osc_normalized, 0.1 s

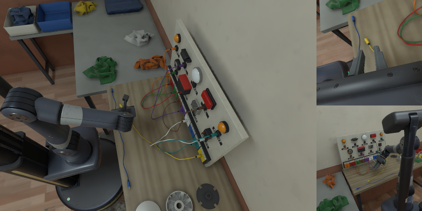R 371 88 127, 1 71 -70, 100 -2 0, 23. Base. Camera 394 -395 925, 17 49 -86, 96 -27 4

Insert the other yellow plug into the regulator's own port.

[-0.021, 0.116, -0.033, 0.005, 0.002, 0.109, 0.58, 0.000, 0.000, 0.000]
